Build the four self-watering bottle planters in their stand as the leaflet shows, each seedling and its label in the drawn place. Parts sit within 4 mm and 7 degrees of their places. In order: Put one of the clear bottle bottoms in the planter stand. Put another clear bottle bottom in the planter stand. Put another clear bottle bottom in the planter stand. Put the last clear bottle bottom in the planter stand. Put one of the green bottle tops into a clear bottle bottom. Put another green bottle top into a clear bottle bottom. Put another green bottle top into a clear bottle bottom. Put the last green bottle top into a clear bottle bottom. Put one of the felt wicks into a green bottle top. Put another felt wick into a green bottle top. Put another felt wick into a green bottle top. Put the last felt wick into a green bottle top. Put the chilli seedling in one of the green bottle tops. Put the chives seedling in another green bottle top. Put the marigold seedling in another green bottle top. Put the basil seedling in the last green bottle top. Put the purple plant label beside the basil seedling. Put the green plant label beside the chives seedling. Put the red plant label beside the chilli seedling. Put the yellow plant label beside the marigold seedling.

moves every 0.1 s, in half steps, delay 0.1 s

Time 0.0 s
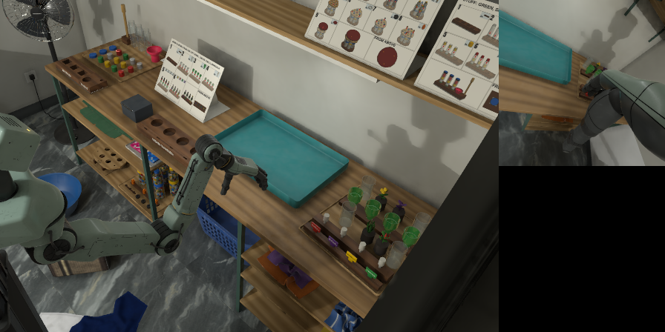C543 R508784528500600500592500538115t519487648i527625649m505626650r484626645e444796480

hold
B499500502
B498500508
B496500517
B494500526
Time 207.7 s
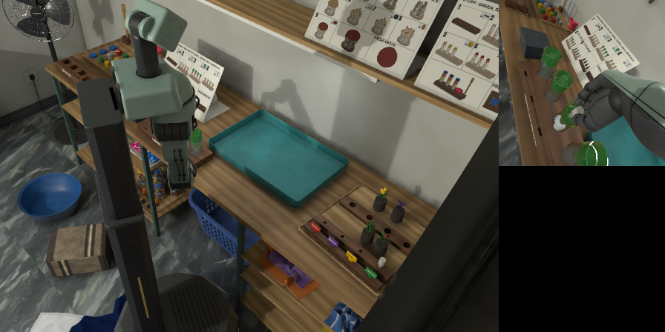C543 R438810658499600500508500600019t520536649i531574650m508575650r486551567e449802558

Rr500497508
Rt500496500i500503500m500502500r500499507
Ri500503500r500500505
R501498499500502500500t500495501i500505501m500502500r500500504
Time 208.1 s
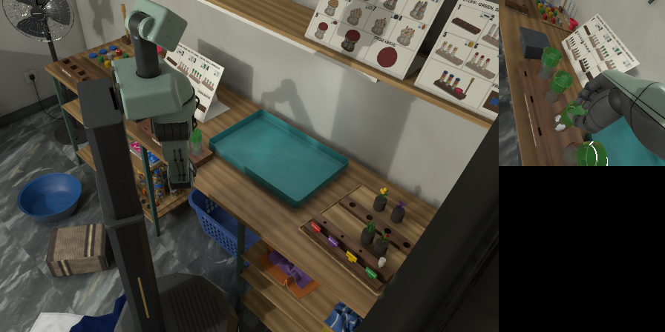C543 R438810658499600500508500600024t519534648i531577649m508579650r486548577e449801558

R515482489t500491501i500508501m500505500
R532468479500502500500t500495501i500505500m500504500
R560470461501506501500t500499500i500501500m500502500
R581482447503510500500t500502500
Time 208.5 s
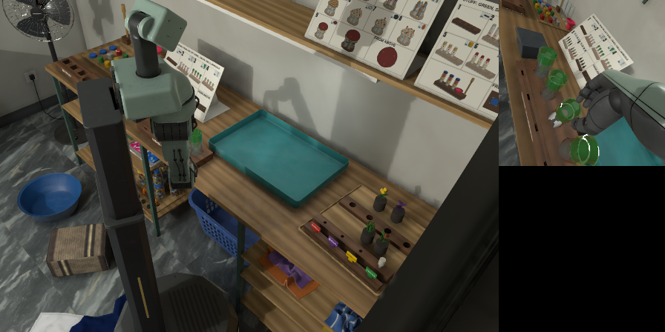C543 R445805654499600501511499599037t519527649i531584650m508583650r486548579e452802556

R589492440501510499500i500498500
R589496437500510500500t500502500
R590498439499510499500
R589500440500510497500
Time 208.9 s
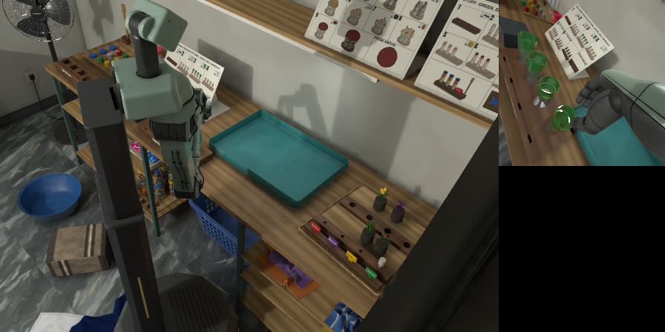C543 R465803640499600502518498598033t519530649i531582650m508583650r486548579e458806546

R589500437500510497500
R589498434500512500500
R587498436500512500500
R587500436500510497500
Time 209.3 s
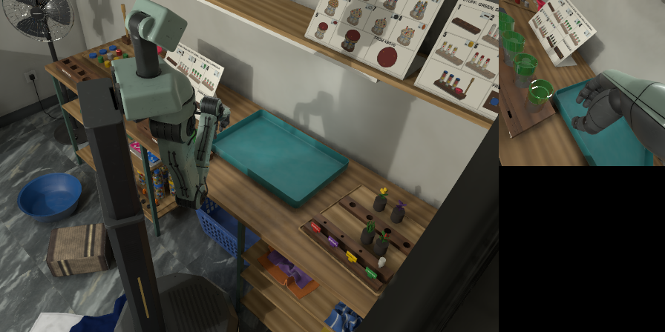C543 R482803628499600504526497597033t520530649i531582650m508583650r486548579e460807539

R587500436500510497500
R587498436500510497500
R586500434499510499500
R585500433500512500500
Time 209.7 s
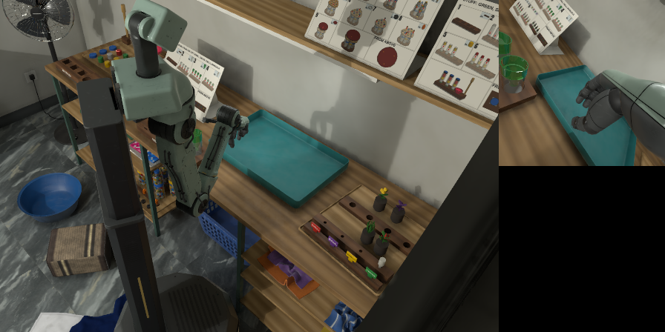C543 R505803612501600505534495594033t520530649i531582650m508583650r486548579e463808531

R583502434501512499500
R585502433500510497500
R583502431499510499500
R583502431499512499500
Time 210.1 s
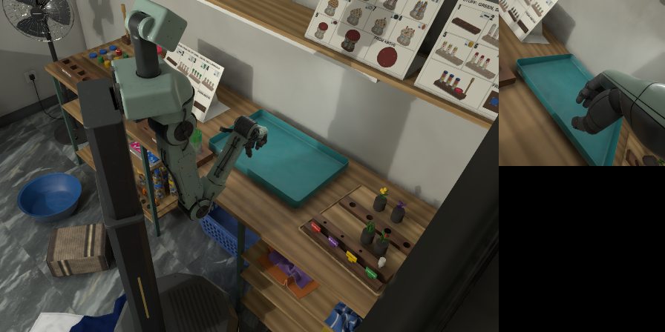C543 R523803597501600506541494591033t520530649i531582650m508583650r486548579e466808527

R583502431500512497500
R582502430500510497500
R584504428500510497500
R582504430499512499500
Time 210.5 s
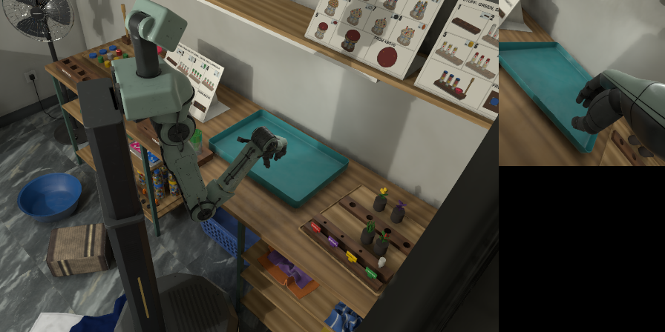C543 R542803581503600507548492587033t520530649i531582650m508583650r486548579e472808526

R581506428499512499500
R573506432500510497500
R544502459
R515500486499502499500
